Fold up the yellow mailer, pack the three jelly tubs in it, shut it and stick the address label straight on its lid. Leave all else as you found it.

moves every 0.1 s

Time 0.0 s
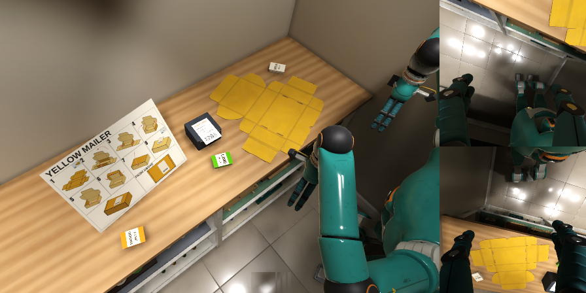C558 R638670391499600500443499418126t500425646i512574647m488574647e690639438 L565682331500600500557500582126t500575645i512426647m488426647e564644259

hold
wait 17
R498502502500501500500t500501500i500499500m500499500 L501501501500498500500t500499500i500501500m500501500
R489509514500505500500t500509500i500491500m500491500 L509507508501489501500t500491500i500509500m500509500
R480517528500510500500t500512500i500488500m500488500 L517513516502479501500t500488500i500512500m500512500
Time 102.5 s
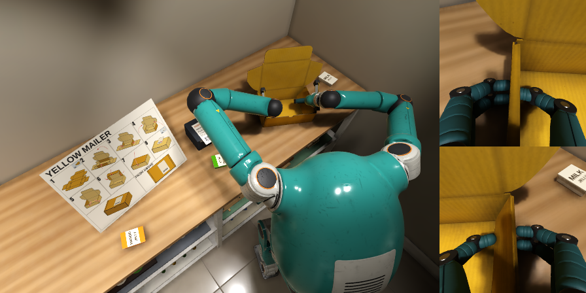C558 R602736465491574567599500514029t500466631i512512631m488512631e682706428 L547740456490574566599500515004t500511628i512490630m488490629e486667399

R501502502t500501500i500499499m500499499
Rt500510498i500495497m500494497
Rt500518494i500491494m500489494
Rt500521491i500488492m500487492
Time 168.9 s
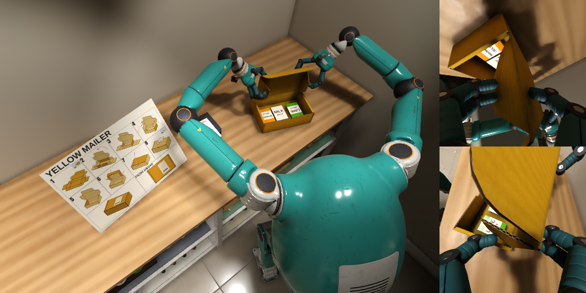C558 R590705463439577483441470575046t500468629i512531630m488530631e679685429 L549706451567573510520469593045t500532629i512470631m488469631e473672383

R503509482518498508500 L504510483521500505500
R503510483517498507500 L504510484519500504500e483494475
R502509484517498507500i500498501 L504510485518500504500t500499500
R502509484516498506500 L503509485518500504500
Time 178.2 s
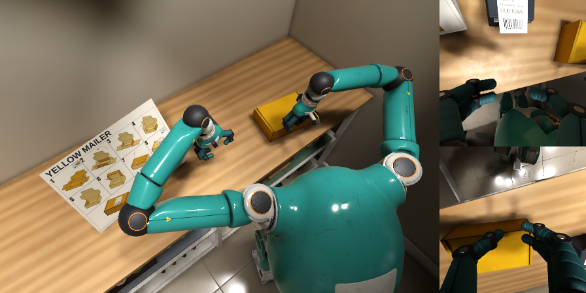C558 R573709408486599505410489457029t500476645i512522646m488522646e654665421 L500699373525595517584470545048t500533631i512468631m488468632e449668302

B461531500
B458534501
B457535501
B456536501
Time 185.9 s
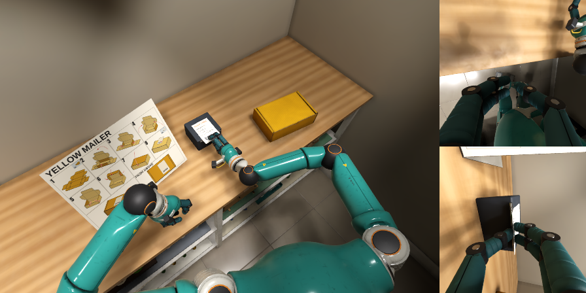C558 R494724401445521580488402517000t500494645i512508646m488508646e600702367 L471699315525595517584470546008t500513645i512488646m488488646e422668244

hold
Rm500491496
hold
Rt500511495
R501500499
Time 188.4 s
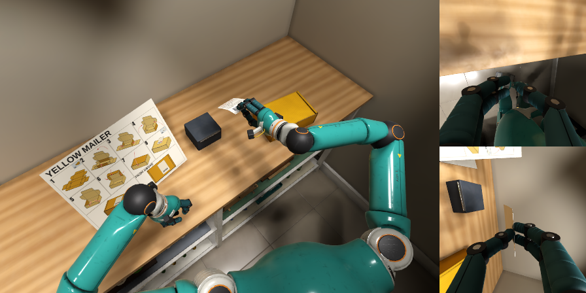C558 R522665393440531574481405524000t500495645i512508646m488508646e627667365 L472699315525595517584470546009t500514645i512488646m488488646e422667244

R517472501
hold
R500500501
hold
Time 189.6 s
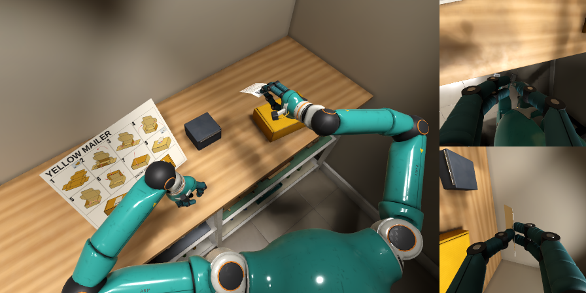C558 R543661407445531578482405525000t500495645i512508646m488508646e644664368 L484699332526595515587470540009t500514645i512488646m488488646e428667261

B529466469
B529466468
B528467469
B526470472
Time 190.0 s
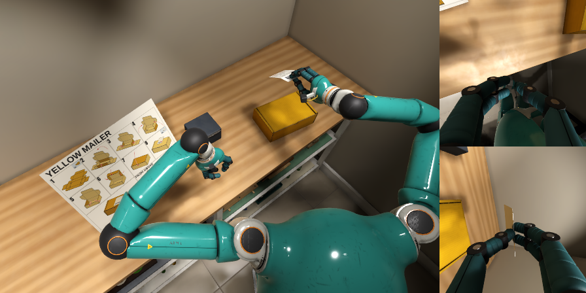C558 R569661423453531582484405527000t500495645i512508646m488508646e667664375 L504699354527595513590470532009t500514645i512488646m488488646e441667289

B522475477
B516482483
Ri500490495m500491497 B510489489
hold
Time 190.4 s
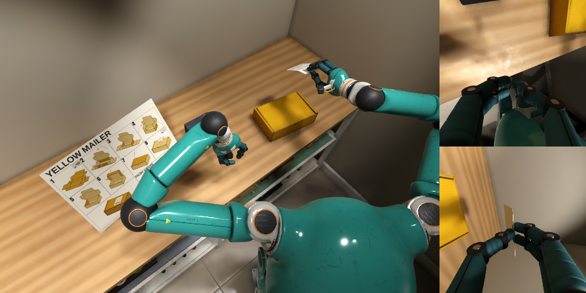C558 R583661430456531584486405528000t500495645i512508646m488508646e680664378 L514699365527595511591470528009t500514645i512488646m488488646e450667305

hold
hold
hold
hold
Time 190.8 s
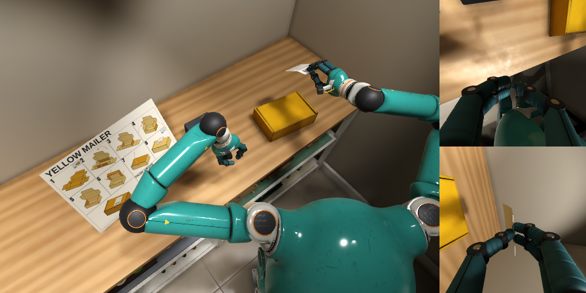C558 R582661430456531584486405527000t500495645i512508646m488508646e680664378 L514699364528595512591470528009t500514645i512488646m488488646e450667304

hold
hold
R500504500 L502500503500498500500
R500523502 L511501518497490501500
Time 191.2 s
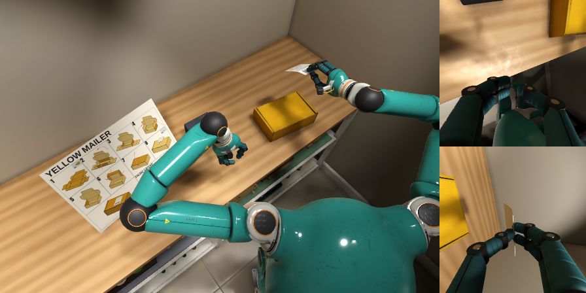C558 R582662430456531585486405527000t500495645i512508646m488508646e680664378 L515699365527595512590470531009t500514645i512488646m488488646e450667305

R499544505 L521503535494480501500
R499555507e505529505 L526504544493475502500
R499556506 L527503544494475502500
R499555504 L526503543494475502500
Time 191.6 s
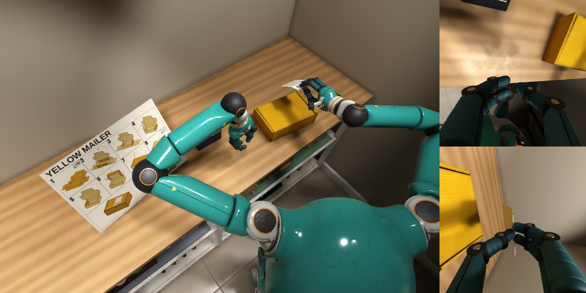C558 R582685433456531585486405527000t500495645i512508646m488508646e682676380 L525700384520597511575477563009t500514645i512488646m488488646e456661328

R499555504e501533503 L526503543494474501500e525490551
R499555505e500532502 L526503543494474501500e529489547
R499551504e498531501 L526503543495474502500
R499532502e499520500 L526504543495474502500
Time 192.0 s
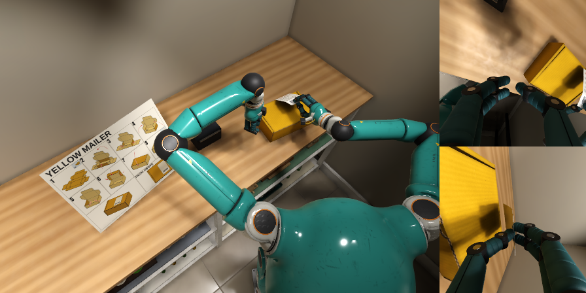C558 R581708434457531585485405528000t500495645i512508646m488508646e682690381 L536702402514599508545486588009t500514645i512488646m488488646e468657350

R500511501 L526503543496475502500
R500500500 L526503543497475502500
L526504543497474502500
L526503544498474503500
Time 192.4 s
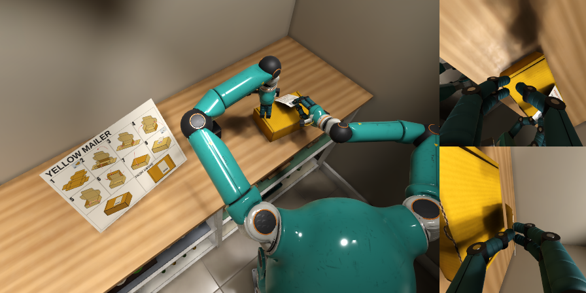C558 R581709434457531585485405527000t500495645i512508646m488508646e682692381 L547704421508599507509493599009t500514645i512488646m488488646e485655366

L526503544498474503500
L526503543498474503500
L525503543498475503500
L522502537499478502500
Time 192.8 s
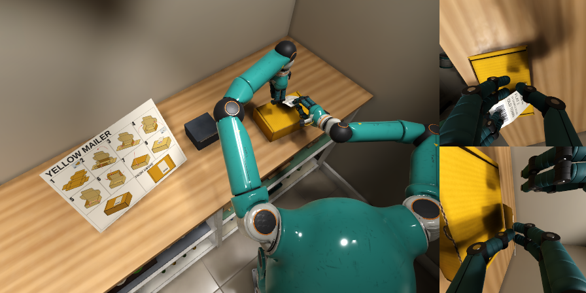C558 R581709435457531585485405527000t500495645i512508646m488508646e682692381 L558705440501600504472496596009t500514645i512488646m488488646e509656378

L518502531499482502500
L515502528499484502500
L510502518500490501500
L504500507501496500500
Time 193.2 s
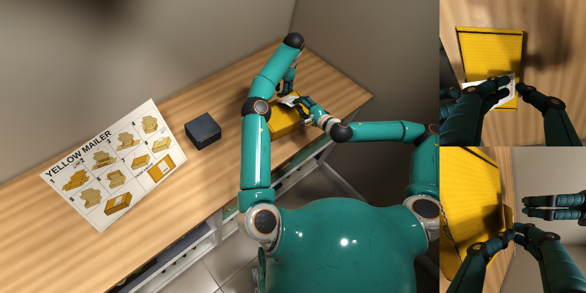C558 R582709435457531585486405527000t500495645i512508646m488508646e682692381 L564706449498600503455497589009t500514645i512488646m488488646e530660382

hold
hold
R501507498500501500500 L509508501
R502514496500502500500 L518516502500499500500
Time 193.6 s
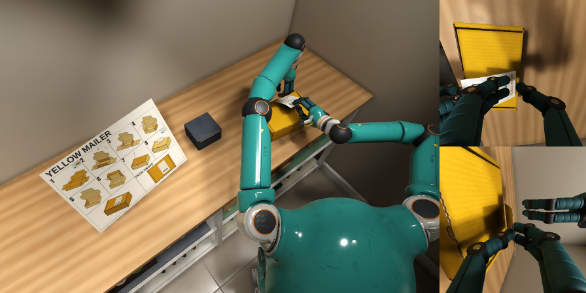C558 R582711434457531585486405528000t500495645i512508646m488508646e682693381 L566708449499600503454497589009t500514645i512488646m488488646e531661382

R503517495500503500500 L521521502
R503516495500503501500t500510495i500491496m500490495 L519520502
R501514496 L513521501
R500510497 L507522500
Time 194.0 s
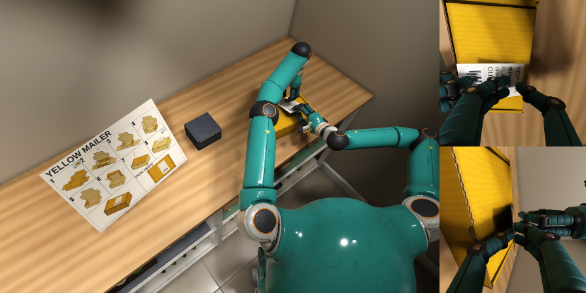C558 R583717432460531586487405528000t500495645i512508646m488508646e681698381 L573717450498600503454496588009t500514645i512488646m488488646e537666383

R500505499 L502520500
L500516500
L500512500
L500510500
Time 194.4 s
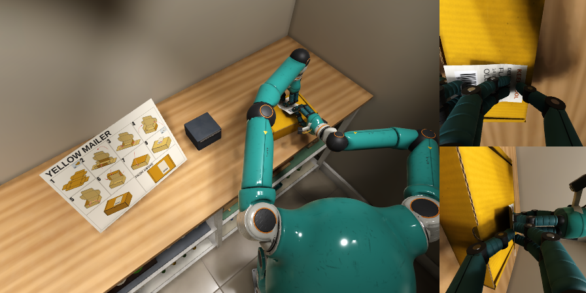C558 R583718432460531586487405528000t500495645i512508646m488508646e681699380 L573723450499600503453496588008t500513645i512488646m488488646e535669384

L500509500
Li500499501
Lm500499501
hold
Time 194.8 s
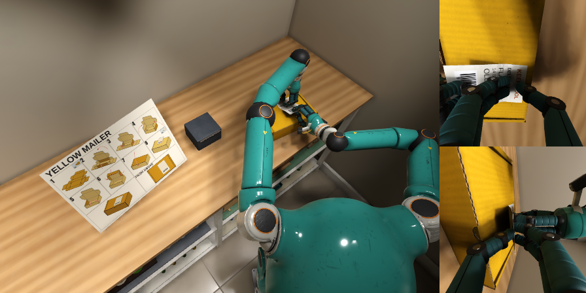C558 R582718432460531586487405528000t500495645i512508646m488508646e681699380 L573723450499600504453496588008t500513645i512488646m488488646e534669384

Rt500508496i500493497m500493497 Li500499502
Rt500503499i500498499m500498499 L500510500t500501501
Rt500499500i500501500m500501500 L500511501
Rt500498500i500502500m500502500 Lm500499501
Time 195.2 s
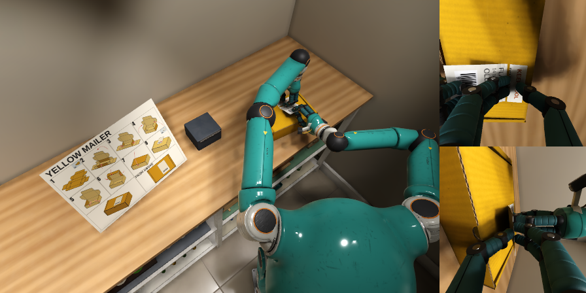C558 R583718432460531586487405528000t500494645i512508646m488509646e681699380 L573723450499600504453496588008t500513645i512488646m488488646e535669384

Rt500497500i500503500m500503500 Li500498502
Rt500496499i500505500m500505500
Rt500492499
Rt500491499
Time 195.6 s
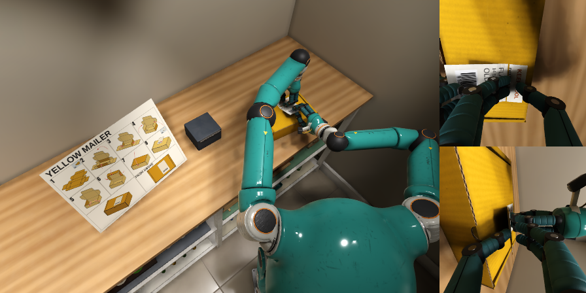C558 R583717432460530586487405528006t500489645i512512646m488512646e681699380 L573723450499600504453496588008t500513645i512488646m488488646e535669384

Rt500492500i500502501 Li500497502
Rt500493501m500501501 L500512501t500501501m500498501
Rt500494501
Rm500501500
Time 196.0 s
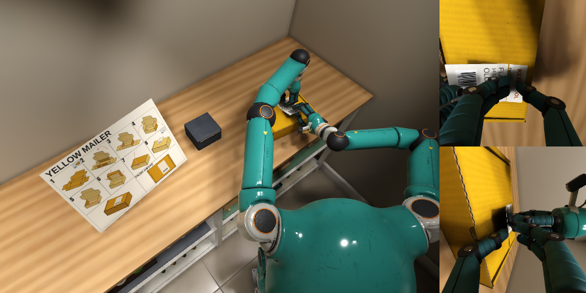C558 R583717432460531586487405528013t500484645i512514647m488514647e681699381 L573723450499600504453496588008t500513645i512488646m488488646e535669384

Li500496502
Rt500495501
hold
L500512501499500500500
R501505500 Lt500502501
R502505498t500495502e500498500 Lm500497501
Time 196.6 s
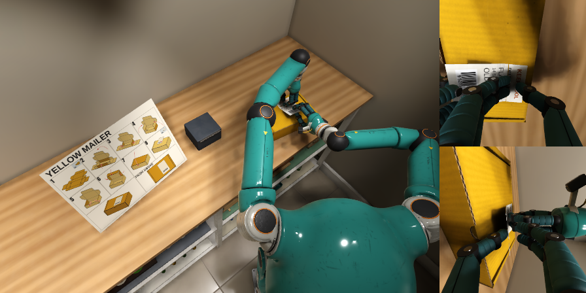C558 R583717432460531586487405528014t500483645i512514647m488515646e681699380 L573723450499600504453496588008t500513645i512488646m488488647e535669384

R503505496e502499499 Li500495502
R503505494
R504505493t500498500
R504506492
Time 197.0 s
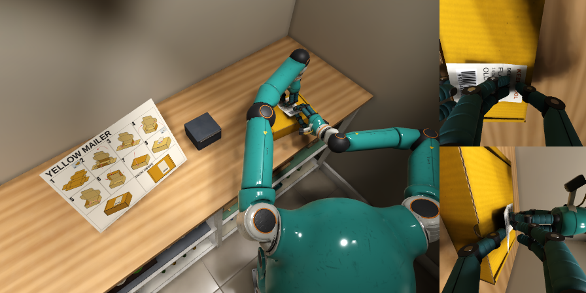C558 R583717430460530586487405527017t500481647i512514647m488515646e682698380 L573723450499600504453496588008t500513645i512488646m488487646e535669384

R505506490t500500499
R506507487t500500499
R506507488t500501498
R504506491 L498512502t500504502m500500501
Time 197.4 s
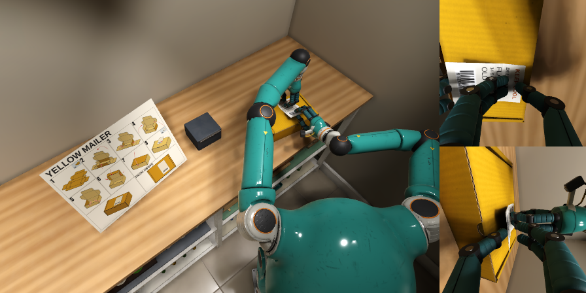C558 R585718427460530586487405528013t500485646i512514647m488515646e683699380 L574723449499600503453497588010t500513645i512485647m488485647e535669384

Lm500501501
Rt500499500 Li500498502m500501501
Lt500504501i500498502m500501501
Li500499502m500502501
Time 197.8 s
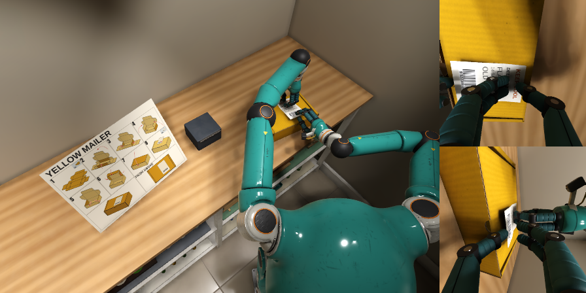C558 R585718426460531586487405528014t500484645i512514647m488515646e684699379 L574722449499600503453497588010t500514646i512486647m488486647e535669384

Lm500502500
R499502503
R498503504
Rt500500501
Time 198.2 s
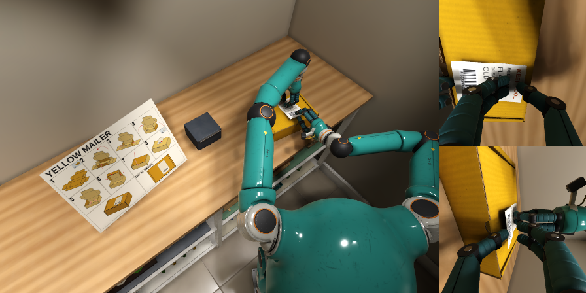C558 R585718426460531586487405528013t500485645i512514647m488515646e684700379 L574723449499600503453497588010t500515646i512487647m488487647e535669384

hold
Lt500502501
Li500498501m500502500
Rt500498501
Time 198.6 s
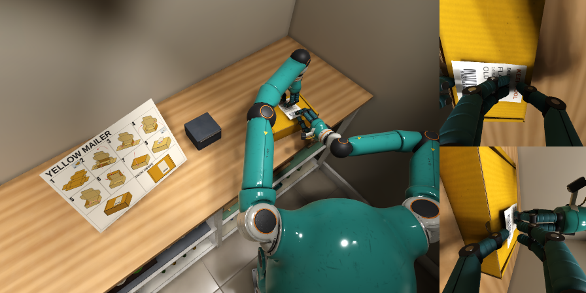C558 R585719426460531586487405528012t500485645i512514647m488515646e684700379 L574723449499600503453497588010t500514646i512487647m488487647e535669384

hold
hold
R500502502t500498501 Lt500501501
R500502501 Lm500502499
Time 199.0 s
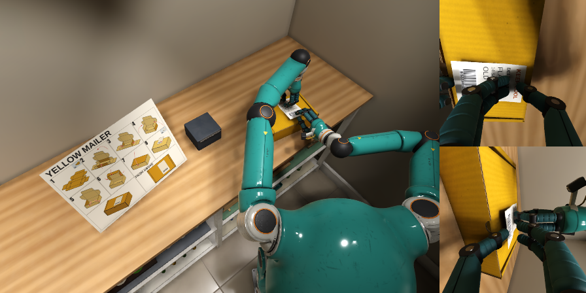C558 R585719426460531586487405528013t500485646i512514647m488515646e684700379 L574723449499600503453497588010t500514646i512487647m488487647e535669384

R500503501t500498501
R501503500
Rt500497500 Lm500499500
Rt500496500 Li500500501
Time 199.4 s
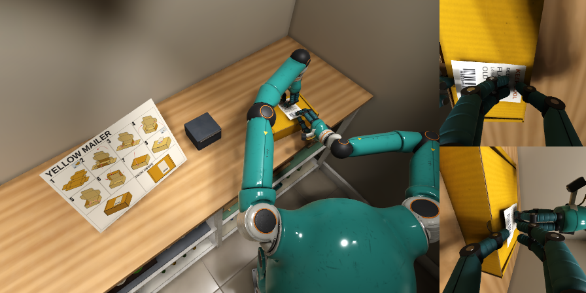C558 R586719426460530586487405528012t500486645i512514647m488515646e684700379 L574723449499600503453496588009t500513645i512486647m488488646e535669384

hold
Lt500503501
Rt500496501 Li500501501
Rt500495502
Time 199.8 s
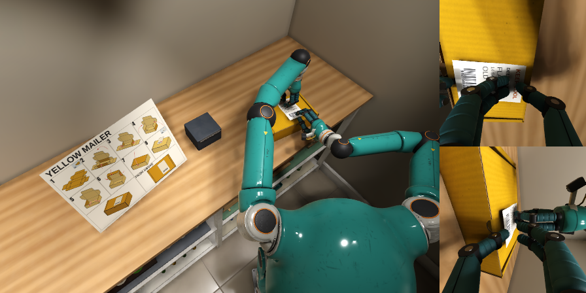C558 R586719426460530586487405528012t500485645i512514647m488515646e684700379 L574723449499600504453496588009t500513645i512486647m488487646e535669384

hold
R500503500 Li500501501
hold
R501504499 Li500502501
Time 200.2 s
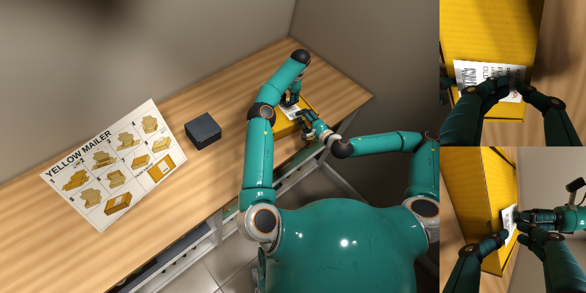C558 R586719425460530586487405527013t500485645i512514647m488515646e684700379 L574723449499600503453496588010t500514645i512486646m488487646e535669384

R501504499
Rt500495501
hold
hold
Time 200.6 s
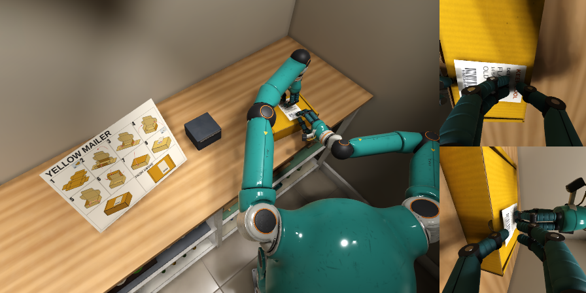C558 R586719425460530586487405527013t500485645i512514647m488515646e684700379 L574723449499600503453496588010t500514645i512487647m488487646e535669384

R501504500
R501504499t500494502 Li500502501
R501504499
R501504499
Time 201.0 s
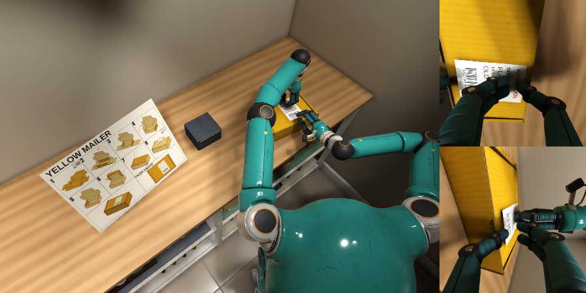C558 R586719424460530586487405527013t500485645i512514647m488515646e685700379 L574723449499600503453496588010t500514645i512487647m488487646e535669384

R501505500 Li500502501
hold
hold
Rt500493502 Li500502501
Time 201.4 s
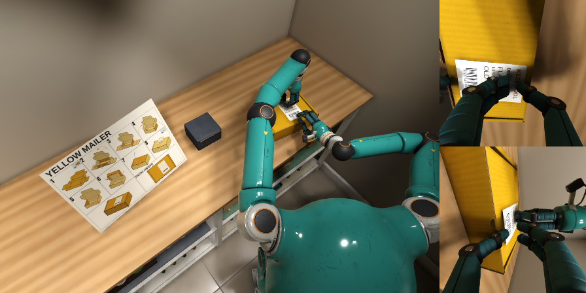C558 R586719424460530586487405527012t500485645i512514647m488515646e685701378 L574723449499600503453496588010t500514646i512487647m488487646e535669384

Lt500501501
R501504501
R501505500
R501505499t500492502
R501505499
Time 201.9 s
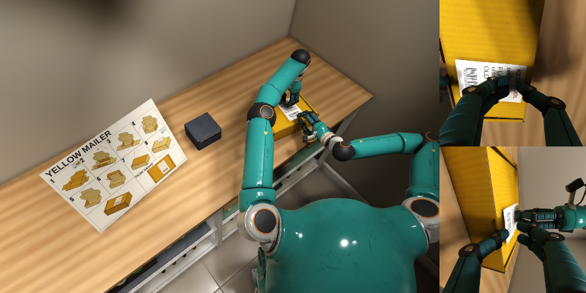C558 R587719423460530586487405527012t500485645i512514647m488515646e685701378 L574723449499600503453496588010t500514646i512487647m488487646e535669384

R501505500
Li500503501
hold
Rt500491503
R501504500
R503502493499501499500e500496501 Li500502500
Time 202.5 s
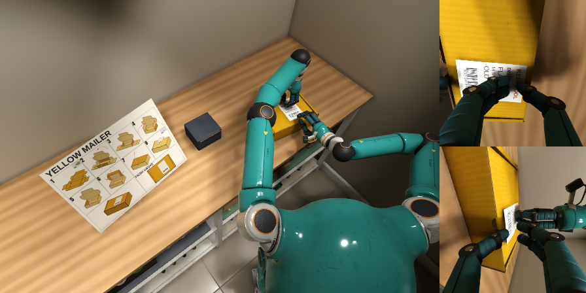C558 R587719423460530586488405527013t500485645i512514647m488515646e685701378 L574722449499600503453497588010t500514646i512488647m488487646e535669384

R505501486499502499500
R505507487 Lt500500501
R504515493500499500500t500501499 Lt500500501
R504522497t500506498 Lt500501500
